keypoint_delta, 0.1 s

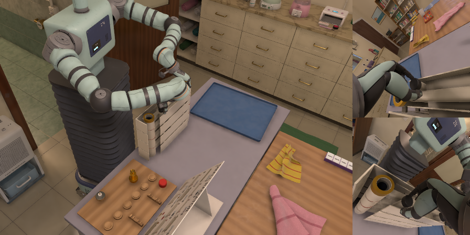R -30 870 958, 0 100 1, -55 -1 83, 20, tips 12 17 104, 13 62 106, 5 37 62. L 65 869 1097, 0 100 -1, -100 0 6, 19, tips 13 -17 104, 13 -61 105, 5 -36 62. Base. Camera 1968, 3 69 72, 100 -4 0

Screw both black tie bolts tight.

R500500502494499506504500486t500508500i500493500m500500500 L500500499507500499494499504t500496500i500504499m500500500 B500500500
